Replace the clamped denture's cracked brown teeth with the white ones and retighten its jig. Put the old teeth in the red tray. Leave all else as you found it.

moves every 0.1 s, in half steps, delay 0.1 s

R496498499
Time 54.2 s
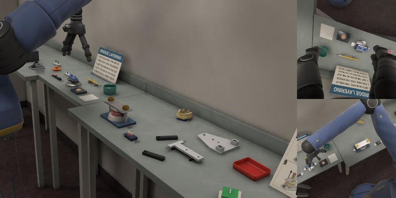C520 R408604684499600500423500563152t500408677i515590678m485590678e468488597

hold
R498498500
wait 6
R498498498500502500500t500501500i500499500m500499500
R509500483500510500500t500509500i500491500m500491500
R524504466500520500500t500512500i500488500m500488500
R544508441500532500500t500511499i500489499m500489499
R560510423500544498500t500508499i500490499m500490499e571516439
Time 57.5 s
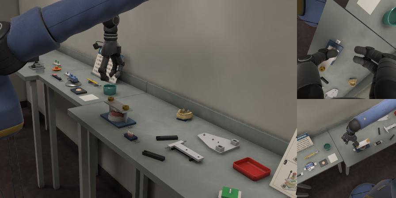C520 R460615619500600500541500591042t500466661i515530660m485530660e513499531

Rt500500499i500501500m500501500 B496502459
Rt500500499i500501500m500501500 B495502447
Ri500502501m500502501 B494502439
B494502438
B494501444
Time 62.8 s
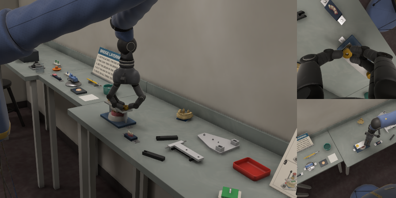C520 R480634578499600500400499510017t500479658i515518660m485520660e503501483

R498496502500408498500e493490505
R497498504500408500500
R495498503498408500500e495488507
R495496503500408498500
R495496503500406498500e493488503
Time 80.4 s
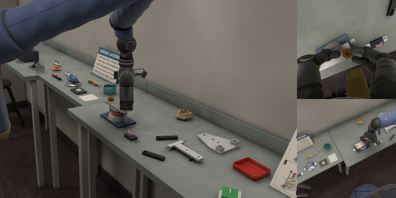C520 R480633579500600500501500400030t500473658i515525660m485526660e502499484

R500498500500596500500
R500496500500596500500e508516491
R498498498500596500500
R498498498500596500500e508516491
R498498498500596500500
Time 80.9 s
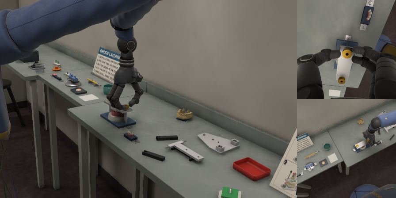C520 R480633578500600500415500447030t500473658i515525660m485526660e504504482

R498498500500592500500e505516493
R496498499500590500500
R496496499500592498500e507518493
R496498499500592498500e507514493
R496500499500592500500
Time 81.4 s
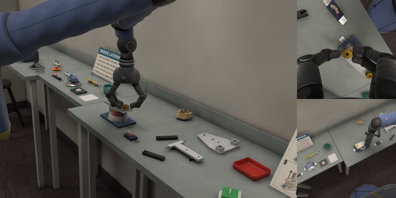C520 R480633578500600500403500524030t500473658i515525660m485526660e505507481

R496498499500592500500e508516489
R496498497500590500500
R496498499500590500500e505512493
R494498501502592500500t500507500i500495500m500496500
R494498501500592500500e505514493
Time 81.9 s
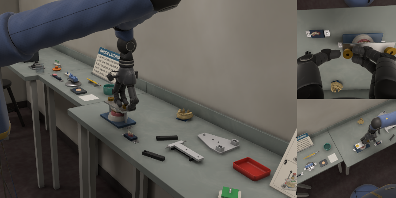C520 R480633577500600500456500590029t500473658i515525660m485525660e507510480

R496498499500588500500i500495500m500496500
R496498501500558500500t500498500i500495500m500495500
Ri500500501
Rt500500499i500500499m500499499
Rt500504498i500498498m500498498
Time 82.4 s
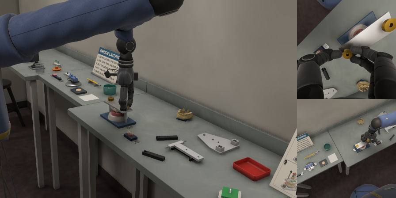C520 R479634578500600500507500600021t500477658i515519660m485521660e507513479

Rt500506498i500496498m500497498
R498496500500496498500t500503499i500497499m500497499
R500496500500464498500i500497499e498494498
R500496500500426500500t500502499m500496499
R500496500500408500500t500503499i500496499e497492495
R500496500500406500500
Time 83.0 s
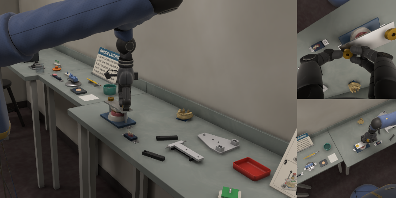C520 R479634577500600500479500598018t500479658i515519660m485521660e507512480

R500496502498406500500t500504498i500496498m500495498e498492502
R500496502498406500500t500505498i500495498e496488501
R500496502500406500500
R498496502500404500500m500495498e496490499
R498496502500406500500
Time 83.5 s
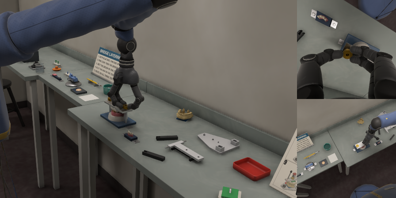C520 R480634578500600500410500543017t500480658i515518660m485520660e506508480

R497496504500406500500e496490501
R497496504500406500500
R495496503500404500500
R495496503500406500500e495488505
R495496503500406498500
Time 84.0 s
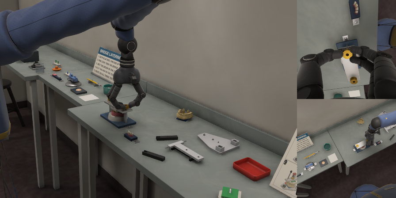C520 R480633578499600500410500456016t500480658i515517660m485520660e505505481

R493496503500406498500
R494496501498404500500e495490505
R494496501498406500500
R494496501500406500500e493488503
R494496499500406500500
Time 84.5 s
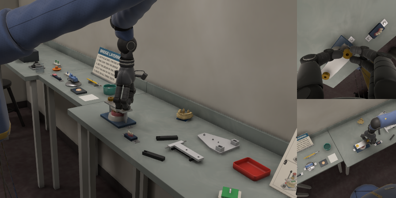C520 R480633579500600500480500402016t500480658i515517660m485520660e503501483

R492496499500406500500
R494496499500406500500e493488503
R494496499498406498500
R494496499498406498500
R494498497500406500500e494490499
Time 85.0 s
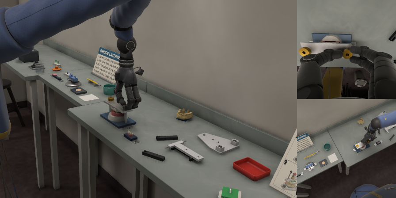C520 R479633579500600500565500424016t500480658i515517660m485520660e501496485

R496498497500406500500
R496496497500406500500
R496494497498406500500e494488499
R496494497498420500500
R496494497500456500500
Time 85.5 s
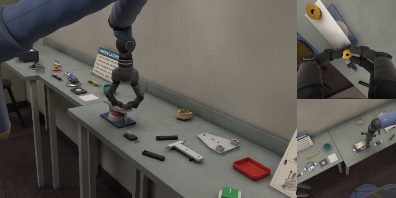C520 R479633578500600500600500504016t500480658i515517659m485520660e499493486

R498494500
Ri500497499m500496498
hold
Rt500503499i500498500m500497499
Ri500498499
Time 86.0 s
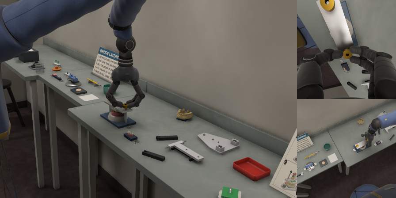C520 R479632578500600500597500523016t500480658i515517659m485520660e498492485

R498494500
R498490500t500504498
R498484502500506500500
R501478504500518500500e494490497
R509476508500538500500
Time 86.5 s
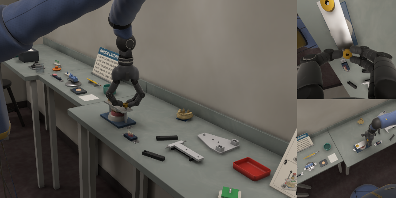C520 R479631578500600500598500521017t500479658i515517660m485520660e498491485

R522480516500566500500
R534488524500588500500t500505498i500497499m500496498e509518506
R542496527500596500500t500505497m500495498e510520512
R540496527500596498500t500506497i500496499e512524512
R538496527500596498500i500496498e514526513
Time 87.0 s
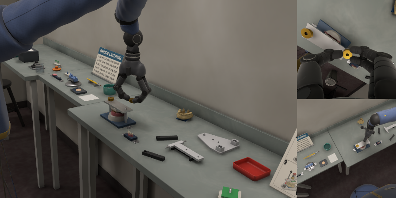C520 R487627583499600500590501457017t500480658i515517660m485520660e498492486

R538498527500596498500e516530513
R540500527500596498500e516530513
R538504527500596500500e514530514
R536510526502596498500e516534515
R533522522500596498500e520542515
